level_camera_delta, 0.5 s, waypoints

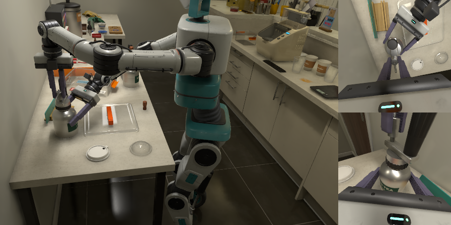R -413 647 1010, -51 45 -73, -82 0 57, 99. L -407 516 983, 0 100 0, 99 0 15, 23. Base. Camera 1521, 4 50 86, 100 -7 0

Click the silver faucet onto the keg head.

R500500500500500500490 L500505500500500500477 B500500500
